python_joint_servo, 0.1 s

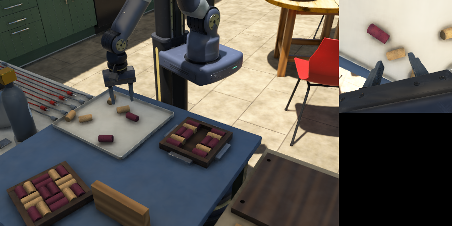R joints 86 43 91 0 46 -62, 92 -448 62, 0 0 -100, -41 -91 0, 58. Torso joints 540. Base. Camera 1018 -954 692, -65 51 -56, 63 77 -3
arm.servo_j([1.499, 0.756, 1.583, 0.003, 0.806, -1.081])
arm.gripper.move(0.058)
torso.move(0.540)
base.move(0.000, 0.000, 0.000)

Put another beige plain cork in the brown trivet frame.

arm.servo_j([1.504, 0.762, 1.577, 0.004, 0.806, -1.104])
